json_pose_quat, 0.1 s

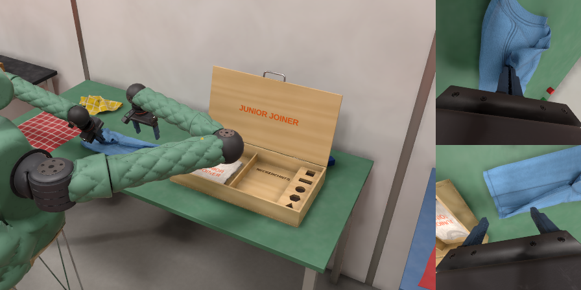R 678 -74 143, 18 1 -98, -5 100 0, 90. L 641 177 42, 50 2 -87, 87 4 50, 3. Base. Camera -528 -1178 1172, 70 44 -56, 53 -85 0
{"right": {"position": [0.678, -0.074, 0.143], "rotation": [0.089, -0.024, 0.996, 0.001], "gripper": 0.090}, "left": {"position": [0.641, 0.177, 0.042], "rotation": [0.180, 0.667, 0.699, 0.185], "gripper": 0.003}, "base": [0.000, 0.000, 0.000]}

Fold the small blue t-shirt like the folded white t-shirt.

{"right": {"position": [0.678, -0.075, 0.143]}, "left": {"position": [0.642, 0.177, 0.039], "gripper": 0.004}}
